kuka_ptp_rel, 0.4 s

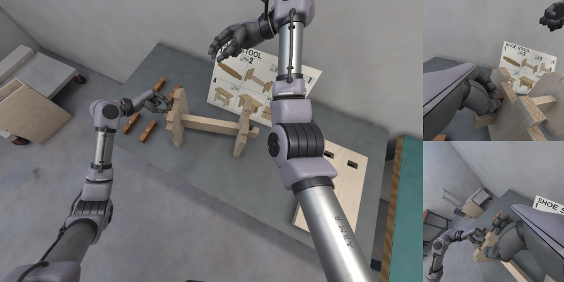R joints 69 -11 50 51 -102 31, 641 39 393, -61 65 -45, 79 48 -39, 36, tips 15 21 125, 23 72 126, 5 73 126, -11 40 66, -27 38 59. L joints 17 23 99 67 -69 18, 567 221 181, -5 -79 -61, -100 9 -4, 6, tips 15 -35 124, 21 -56 125, 5 -55 125, -12 -43 55, -28 -40 51. Torso joints 474. Base. Camera 216 6 781, 36 4 -93, 11 -99 0

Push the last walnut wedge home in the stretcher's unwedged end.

R: PTP_REL {A1 -0.05, A2 -0.01, A3 0.08, A4 0.00, A5 -0.02, A6 0.03}
R: GRIP(36.2)
L: PTP_REL {A1 -0.73, A2 -0.94, A3 -2.79, A4 0.46, A5 1.73, A6 -3.79}
L: GRIP(0.0)
